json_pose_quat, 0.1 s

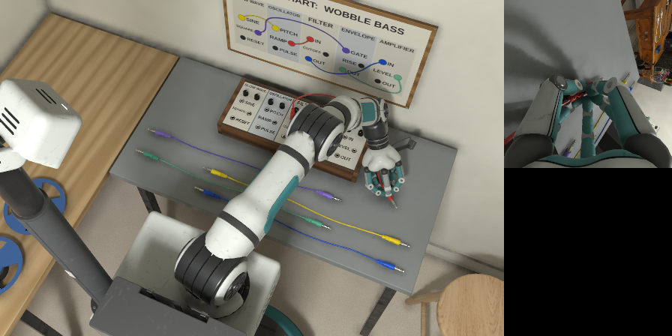R 581 -269 822, -44 -45 -78, -90 26 36, 9, tips 0 -18 144, 9 -5 141, 6 8 141, -6 8 141, -17 0 144. Base. Camera -238 -257 2347, 43 22 -88, 41 -91 -3
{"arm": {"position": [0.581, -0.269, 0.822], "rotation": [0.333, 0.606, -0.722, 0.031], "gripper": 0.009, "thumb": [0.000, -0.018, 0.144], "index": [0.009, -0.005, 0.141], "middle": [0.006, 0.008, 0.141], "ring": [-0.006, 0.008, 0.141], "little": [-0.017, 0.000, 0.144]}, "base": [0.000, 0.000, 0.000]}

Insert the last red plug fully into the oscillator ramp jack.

{"arm": {"gripper": 0.000, "thumb": [0.000, -0.014, 0.143], "index": [0.009, -0.004, 0.142], "middle": [0.005, 0.008, 0.141], "little": [-0.009, -0.007, 0.142]}}
